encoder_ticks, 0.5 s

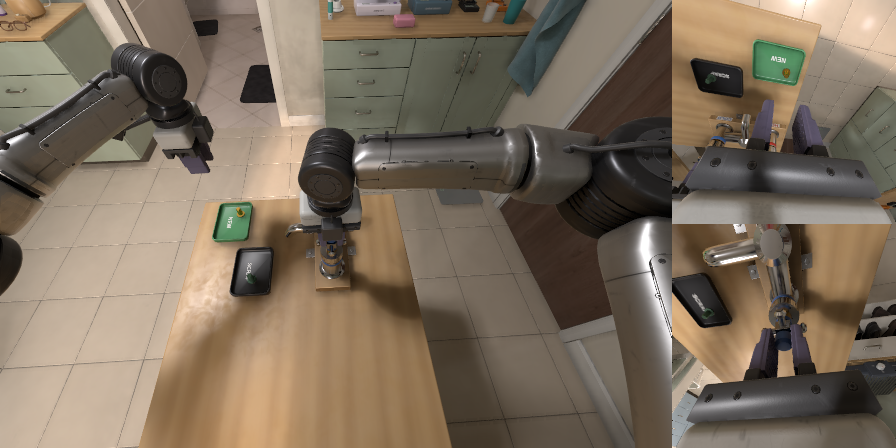R joints 103 18 -101 100 101 -81 79, 488 -12 168, 0 0 -100, 1 -100 0, 20. L joints 96 32 -88 66 92 -96 -55, 656 249 208, 0 0 -100, 100 1 0, 26. Torso joints 300. Base. Camera 231 -4 587, 55 -4 -83, -6 -100 0
3218,2257,901,3181,3197,1122,2942,20,3138,2414,1047,2805,3100,950,1423,26,300,0,0,2048

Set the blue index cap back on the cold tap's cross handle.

3214,2254,896,3181,3192,1122,2944,35,3138,2414,1047,2805,3100,951,1423,26,300,0,0,2048
